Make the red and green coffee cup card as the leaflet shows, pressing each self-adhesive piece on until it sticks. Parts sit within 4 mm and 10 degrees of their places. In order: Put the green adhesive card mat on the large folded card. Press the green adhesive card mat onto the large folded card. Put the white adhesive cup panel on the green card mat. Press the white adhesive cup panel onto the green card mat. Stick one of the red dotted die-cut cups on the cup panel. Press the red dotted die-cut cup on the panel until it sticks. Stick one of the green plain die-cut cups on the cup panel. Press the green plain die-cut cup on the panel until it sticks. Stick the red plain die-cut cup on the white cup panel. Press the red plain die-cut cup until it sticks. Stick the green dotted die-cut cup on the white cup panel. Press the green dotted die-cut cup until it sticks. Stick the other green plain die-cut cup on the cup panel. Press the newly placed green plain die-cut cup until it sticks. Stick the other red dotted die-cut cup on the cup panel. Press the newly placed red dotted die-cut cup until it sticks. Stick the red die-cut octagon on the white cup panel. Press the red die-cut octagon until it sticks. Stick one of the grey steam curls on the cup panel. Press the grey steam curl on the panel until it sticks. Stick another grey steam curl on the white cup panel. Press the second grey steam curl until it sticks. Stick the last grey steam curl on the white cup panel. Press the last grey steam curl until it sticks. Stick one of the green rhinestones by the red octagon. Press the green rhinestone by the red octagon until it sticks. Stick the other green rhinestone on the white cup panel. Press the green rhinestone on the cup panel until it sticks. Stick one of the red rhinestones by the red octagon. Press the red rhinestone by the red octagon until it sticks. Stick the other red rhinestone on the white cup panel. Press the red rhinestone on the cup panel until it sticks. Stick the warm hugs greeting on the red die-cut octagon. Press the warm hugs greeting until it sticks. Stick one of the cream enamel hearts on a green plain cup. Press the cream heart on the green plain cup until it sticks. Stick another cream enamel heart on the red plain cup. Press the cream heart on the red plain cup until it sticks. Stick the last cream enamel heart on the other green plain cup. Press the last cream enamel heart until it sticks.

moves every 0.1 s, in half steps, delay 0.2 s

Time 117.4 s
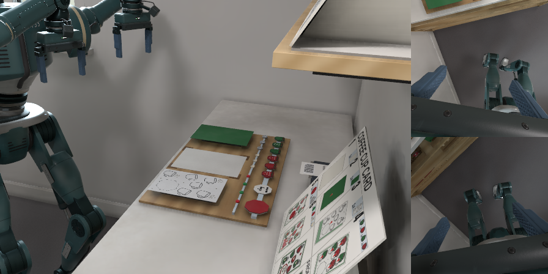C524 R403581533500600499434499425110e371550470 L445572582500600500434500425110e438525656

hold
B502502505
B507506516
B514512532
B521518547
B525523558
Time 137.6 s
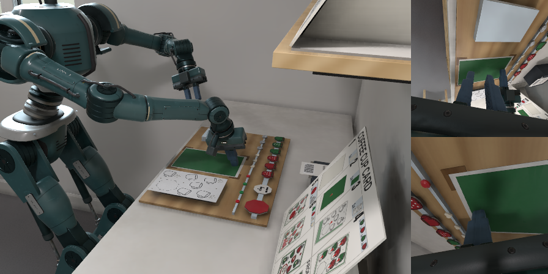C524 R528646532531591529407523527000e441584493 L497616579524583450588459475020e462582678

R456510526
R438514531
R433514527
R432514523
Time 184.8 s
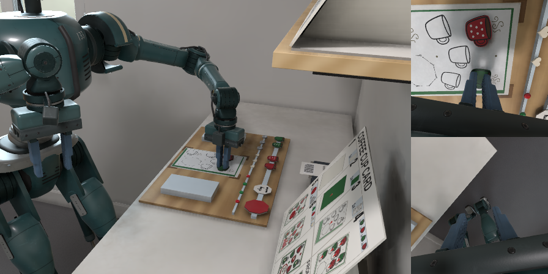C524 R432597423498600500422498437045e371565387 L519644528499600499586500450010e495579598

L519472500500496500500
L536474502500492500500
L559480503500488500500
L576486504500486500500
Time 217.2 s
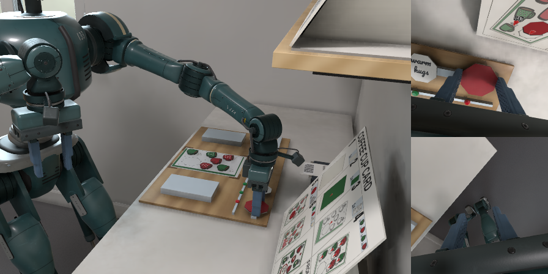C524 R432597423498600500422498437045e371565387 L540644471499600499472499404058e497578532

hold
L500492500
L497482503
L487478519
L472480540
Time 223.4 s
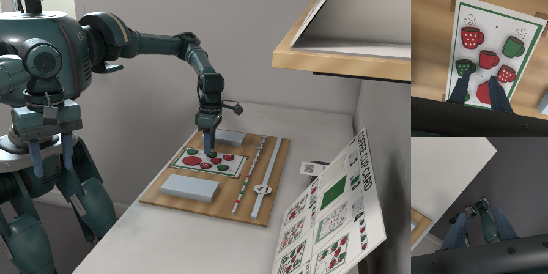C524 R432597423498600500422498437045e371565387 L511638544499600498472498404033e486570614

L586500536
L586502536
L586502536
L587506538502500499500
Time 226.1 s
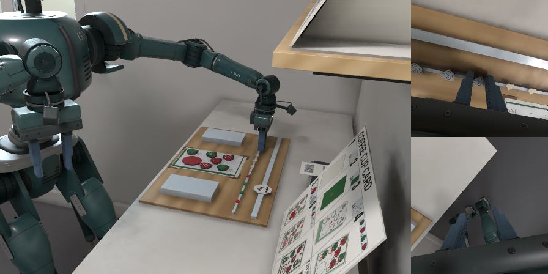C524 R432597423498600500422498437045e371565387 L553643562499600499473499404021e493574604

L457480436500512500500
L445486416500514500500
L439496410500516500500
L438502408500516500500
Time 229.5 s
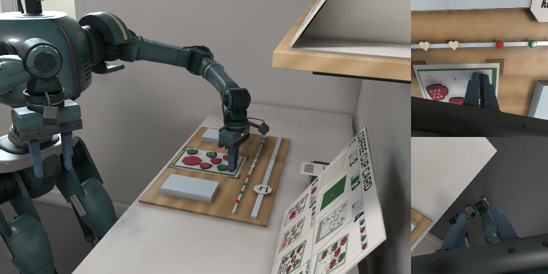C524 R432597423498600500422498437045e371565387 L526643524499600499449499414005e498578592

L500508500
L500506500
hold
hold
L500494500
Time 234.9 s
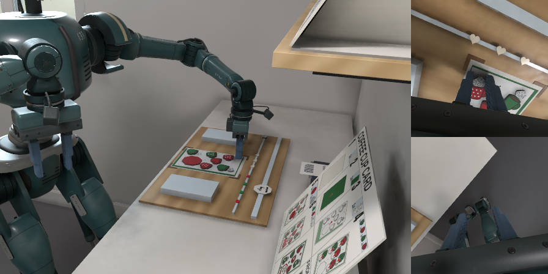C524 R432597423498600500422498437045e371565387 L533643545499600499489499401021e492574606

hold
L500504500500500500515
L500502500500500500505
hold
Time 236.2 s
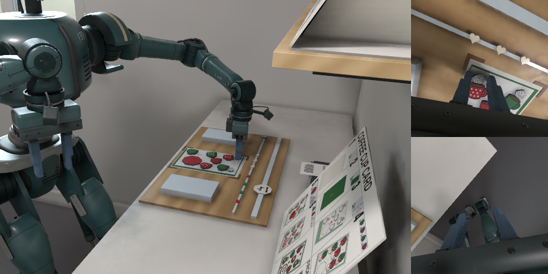C524 R432597423498600500422498437045e371565387 L532643545499600499489499401026e492574606

L500500500500500500481
hold
hold
hold
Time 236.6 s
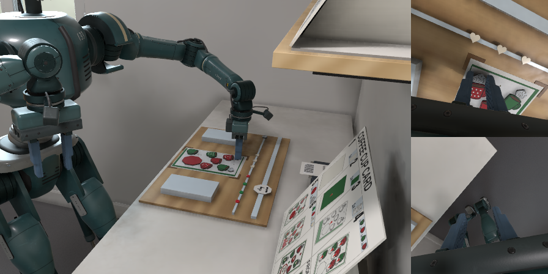C524 R432597423498600500422498437045e371565387 L532644545499600499489499401017e492574606

hold
L500504500
L500508500
L499508498
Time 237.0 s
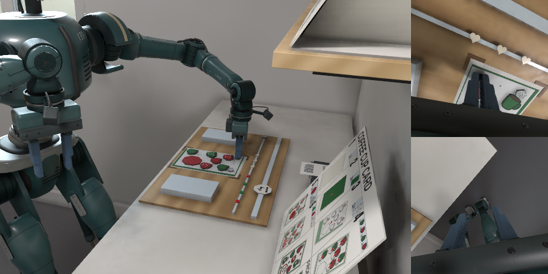C524 R432597423498600500422498437045e371565387 L532644545499600499489499401005e492574606

hold
hold
L500494500
L501482502500502500528
L512474517
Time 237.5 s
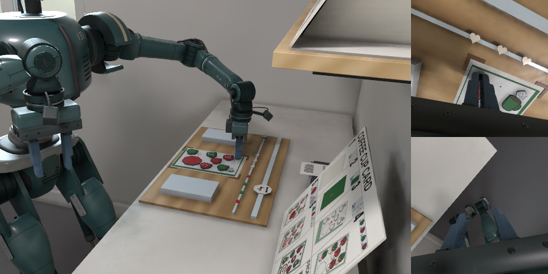C524 R432597423498600500422498437045e371565387 L532644545499600499489499401005e492574606

L523474535500502500500
L538480555500504500500
L548486569500504500500
L551492577500504500500
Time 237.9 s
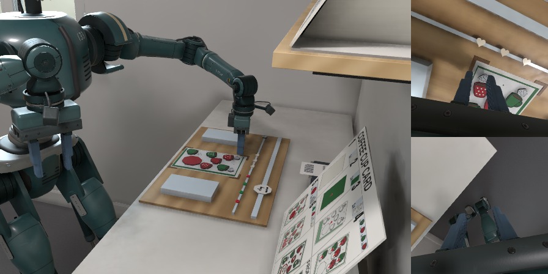C524 R432597423498600500422498437045e371565387 L535640549499600500488499401029e491572608

L551496578500504500500e491486513
L553500578500504500500
L553502578500506500500
L551506577502506499500
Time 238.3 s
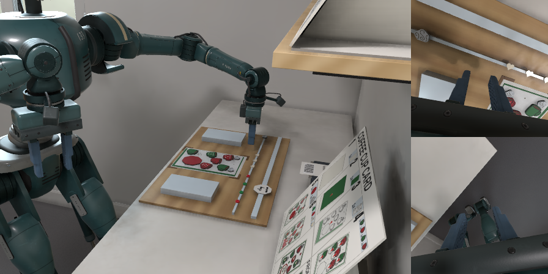C524 R432597423498600500422498437045e371565387 L545637565499600499485499401033e488570611

L549508573501504498500
L538512555499504498500
L524516537
L512512519
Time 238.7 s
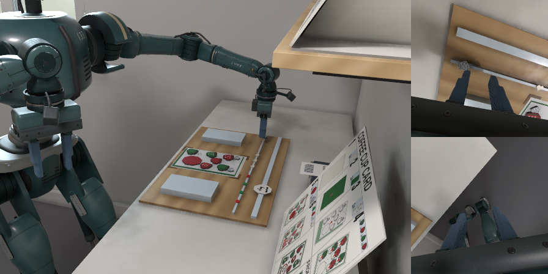C524 R432597423498600500422498437045e371565387 L557638581499600499481499402033e489570610

L507506508502500499500
hold
hold
hold
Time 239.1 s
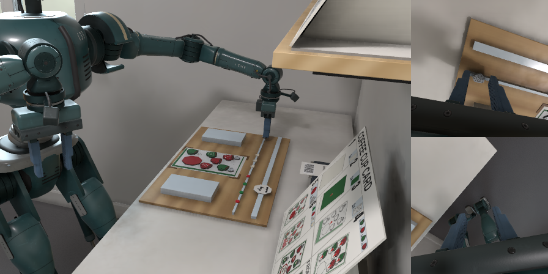C524 R432597423498600500422498437045e371565387 L560641587500600499480499402033e490571609

L500510500
L500518500502500499494
L500514500
hold
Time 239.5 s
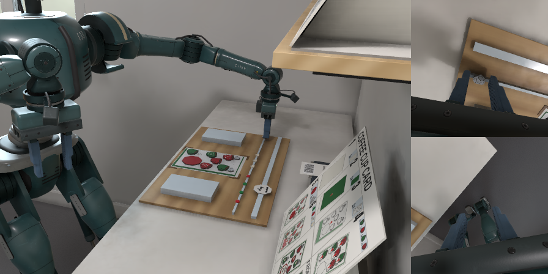C524 R432597423498600500422498437045e371565387 L560642587500600499480499402033e490571608

hold
L499500498500500500490
hold
hold
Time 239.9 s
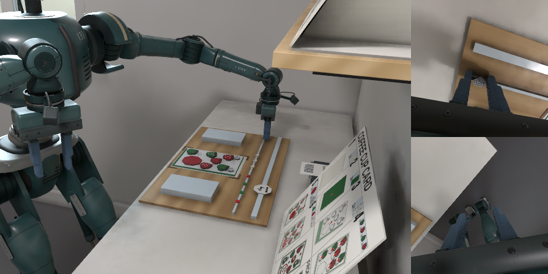C524 R432597423498600500422498437045e371565387 L560643587500600500480500402023e491572608

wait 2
L500492500
L498484499
L479478487498502501500
L459478475498504501500
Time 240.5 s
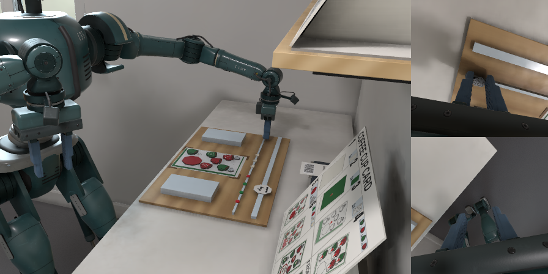C524 R432597423498600500422498437045e371565387 L560642587500600500480500402021e491572608

L435482459500508500500
L420488449501510502500
L412494445501510502500
L410496444499508502500
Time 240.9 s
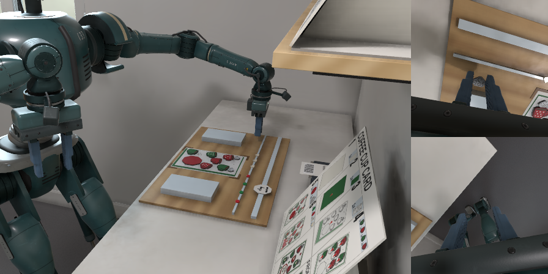C524 R432597423498600500422498437045e371565387 L550638580500600500475500403021e486569614

L409498442499508502500
L411502442498510501500
L412506443498510501500
L410508444501508502500
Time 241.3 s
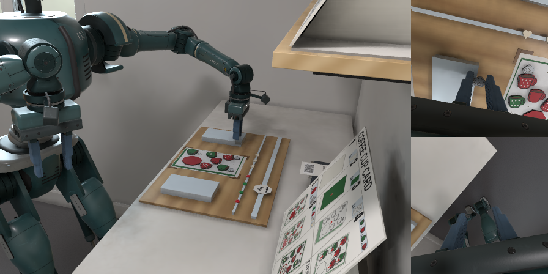C524 R432597423498600500422498437045e371565387 L530637567500600500469500405021e481566620

L412510443501508502500
L417514446498510501500
L436520461498508501500
L459522475501506502500
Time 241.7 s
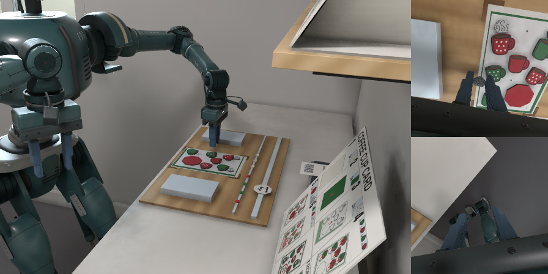C524 R432597423498600500422498437045e371565387 L511639555500600500462500407021e480566621

L479516486
L492508494
hold
hold
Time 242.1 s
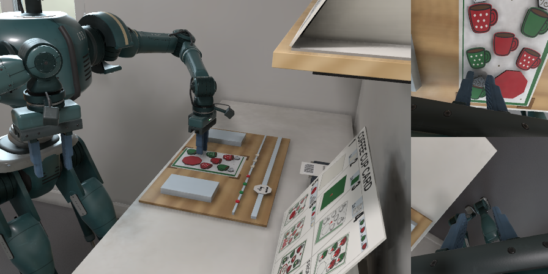C524 R432597423498600500422498437045e371565387 L503643550499600501459500409021e481569619

hold
L502508499
L502516499
L500512500500502500500e505494496
L500504500500502500515e502496499
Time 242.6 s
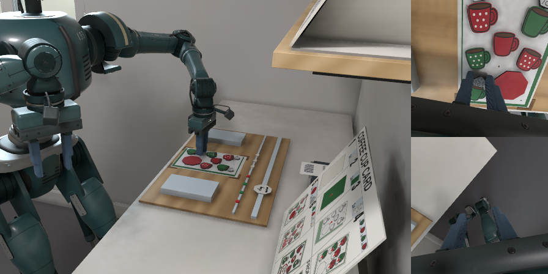C524 R432597423498600500422498437045e371565387 L503644550499600500459500409021e482569619

L500502500500500500505
hold
hold
L500500500
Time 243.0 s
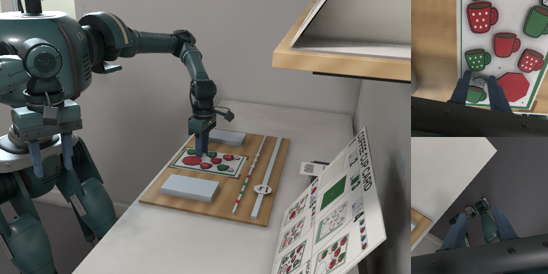C524 R432597423498600500422498437045e371565387 L503645550499600500459500409027e482569619

L500494500
L500486500
L498490501
L495498504
hold
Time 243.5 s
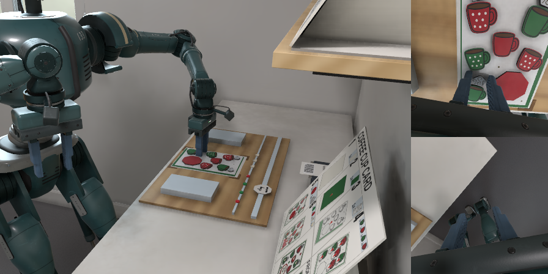C524 R432597423498600500422498437045e371565387 L503644550499600500459500409026e482569619

hold
L500500500500500500481
hold
hold
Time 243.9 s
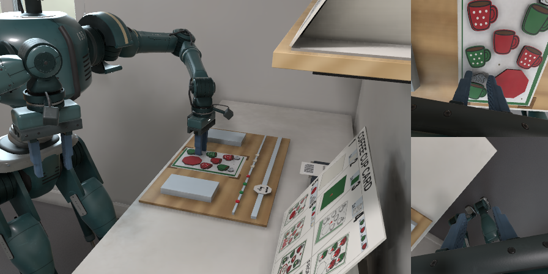C524 R432597423498600500422498437045e371565387 L502643551499600500459500409026e481568619

hold
L500502500
L500506500
L500508500
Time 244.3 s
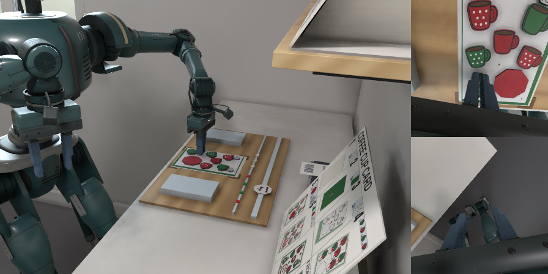C524 R432597423498600500422498437045e371565387 L502643551499600500459500409005e481568619

L500506500
hold
hold
L500494500
L501482498500500500514
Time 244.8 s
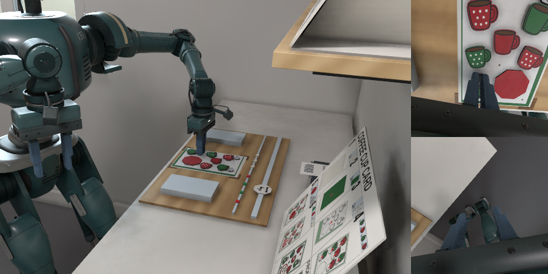C524 R432597423498600500422498437045e371565387 L502644551499600500459500409005e481568619

L513474479500498500500
L525474459500496500500
L541482435500494500500
L550488418500494500500e555526427
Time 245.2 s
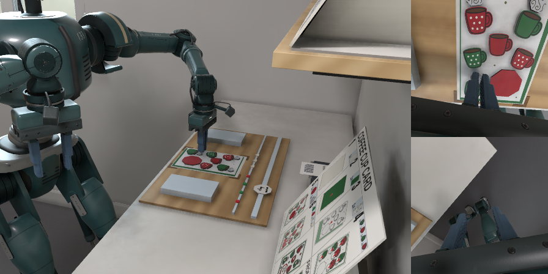C524 R432597423498600500422498437045e371565387 L504640548499600500460500409005e482569618

L554492410500494500500e556522416
L556494410499492498500
L556498410499492498500
L554502410500492500500
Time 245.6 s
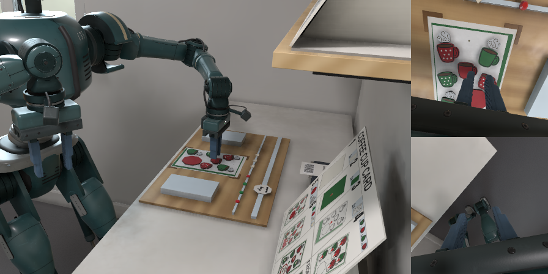C524 R432597423498600500422498437045e371565387 L515638530499600500464500407019e493574604

L554504410499492498500
L553508415499494498500
L542514433498496499500
L526516456498496499500
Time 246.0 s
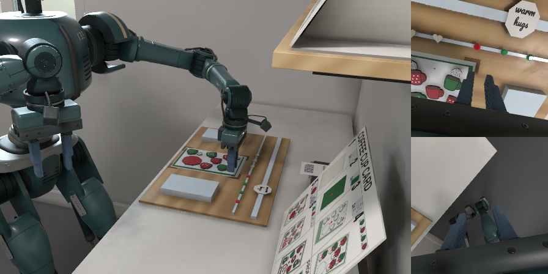C524 R432597423498600500422498437045e371565387 L527638510498600500470500405019e501578583

L514512479
L506506492
hold
hold
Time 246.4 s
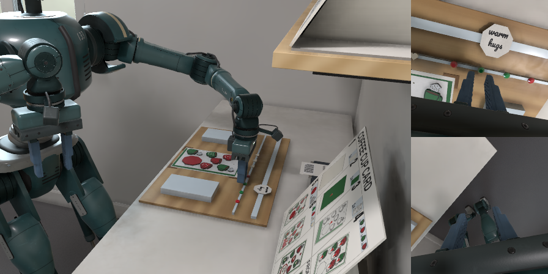C524 R432597423498600500422498437045e371565387 L532641502499600499472499404019e503580571

hold
L502510499
L502520499500500500497
L500516500500500500507
hold
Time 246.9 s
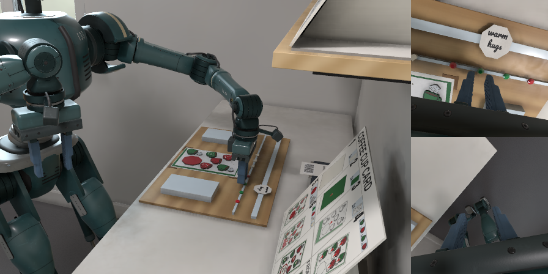C524 R432597423498600500422498437045e371565387 L532642502499600499472499404019e503580570

hold
L500500500500500500492
hold
hold
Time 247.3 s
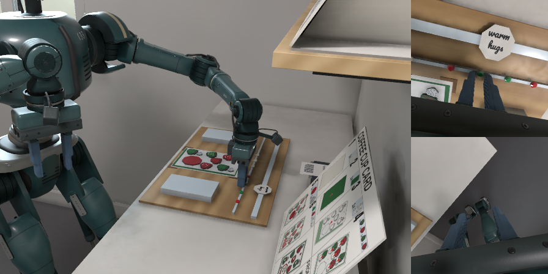C524 R432597423498600500422498437045e371565387 L532644502499600499472499404016e503581570

L500500500
L500498500
L500492500
L499482502
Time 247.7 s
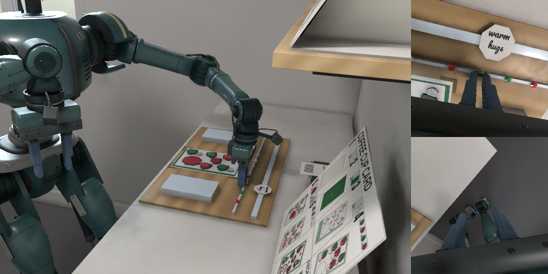C524 R432597423498600500422498437045e371565387 L532644502499600499472499404010e503581570

L486478515
L468478533
L449484551
L438488565
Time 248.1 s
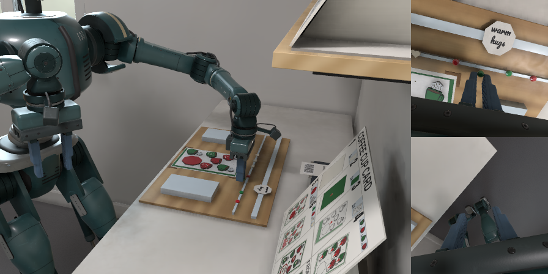C524 R432597423498600500422498437045e371565387 L530640504499600499472499404011e503579572

L433492569
L429496570
L430500572
L430502572
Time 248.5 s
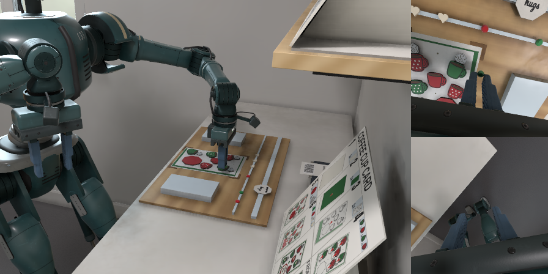C524 R432597423498600500422498437045e371565387 L516637518500600499472499404011e500578589

L432504571
L432508571
L431512569
L434516566
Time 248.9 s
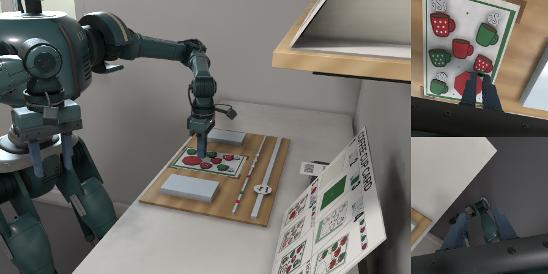C524 R432597423498600500422498437045e371565387 L501638533500600499472499404010e492574605

L451520551
L468522531
L484516515
L494508508
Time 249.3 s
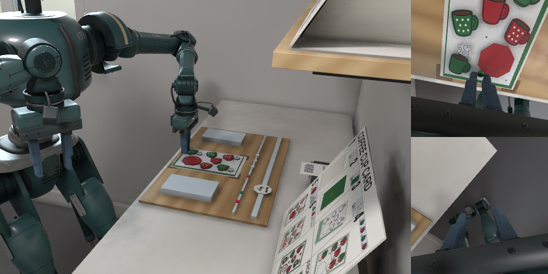C524 R432597423498600500422498437045e371565387 L490641545500600499472499404010e482570618

hold
L500500500500498500500
hold
hold
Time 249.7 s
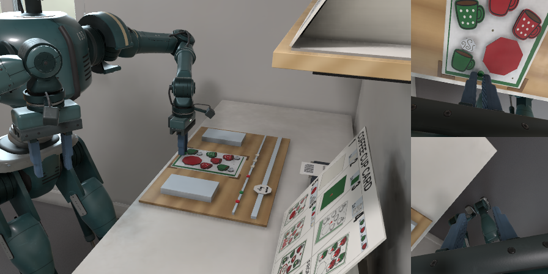C524 R432597423498600500422498437045e371565387 L487643547499600500472499404010e481569620

L500508500
L500514500
hold
L500502500500500500504
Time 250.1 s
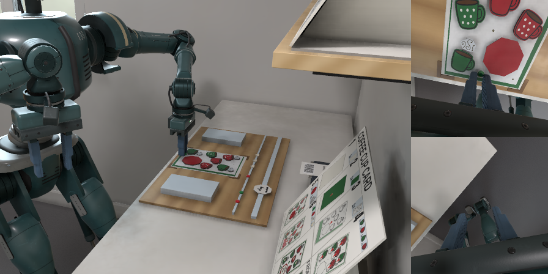C524 R432597423498600500422498437045e371565387 L487644547499600500473499404010e481569620

hold
hold
L500492500
L500486500
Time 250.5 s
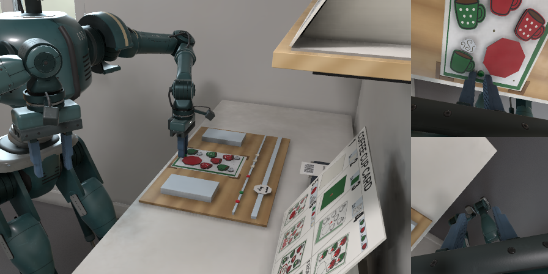C524 R432597423498600500422498437045e371565387 L487645547499600500473499404014e481570619

L506490498
L511498496
L510500497
hold
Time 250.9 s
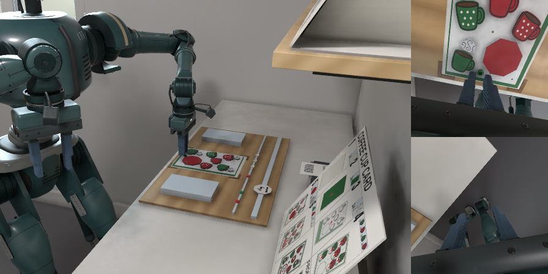C524 R432597423498600500422498437045e371565387 L488643547499600500473499404014e481569620

hold
L500500500500500500485
hold
hold
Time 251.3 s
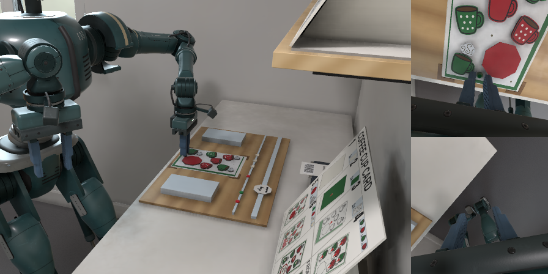C524 R432597423498600500422498437045e371565387 L489643547499600500473499404014e481569619

hold
hold
L498506501
L498510501
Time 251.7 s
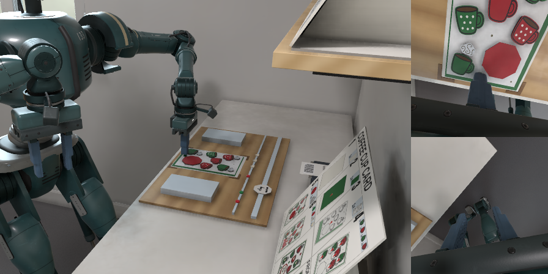C524 R432597423498600500422498437045e371565387 L489643547499600500473499404000e481569619

hold
hold
L502504499
L502506499
hold
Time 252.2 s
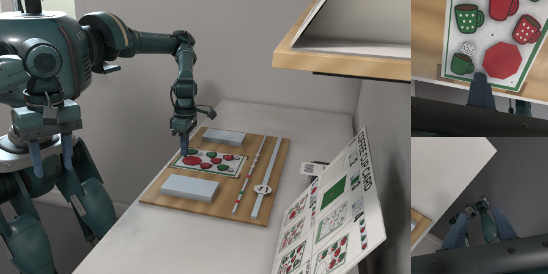C524 R432597423498600500422498437045e371565387 L489644547499600500473499404000e481570619

hold
L500500500
L500496500
L502500499
L502502499
L500504500
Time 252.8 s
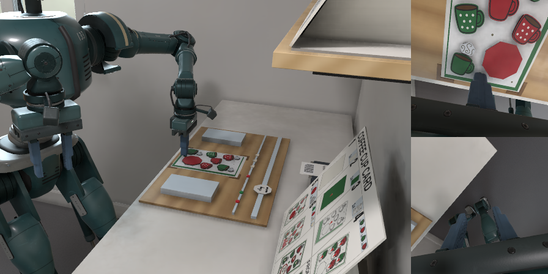C524 R432597423498600500422498437045e371565387 L489644547499600500473499404000e481570619

hold
hold
L500492500
L501482498500500500519
L514476479500496500500
